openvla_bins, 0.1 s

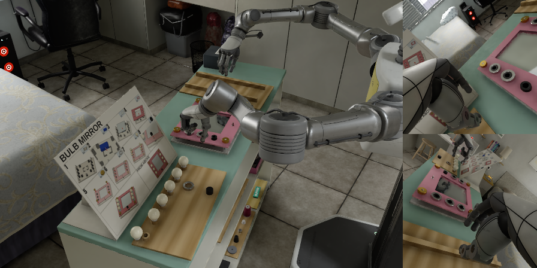R 117 -277 1735, -11 88 47, -61 31 -73, 36, tips 14 25 134, 26 77 136, 6 76 135, -11 44 71. L -19 3 1361, 0 81 59, 79 36 -50, 28, tips 14 -20 134, 17 -81 135, 7 -47 80, -11 -44 71. Base. Camera 1740, -1 -81 -59

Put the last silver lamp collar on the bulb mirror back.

128 128 128 128 128 128 90 128 128 128 128 128 128 128 128 128 128 128 128 126 136 118 127 116 119 68 128 128 128 128 128 128 128 128 128 128 128 128 128 128 128
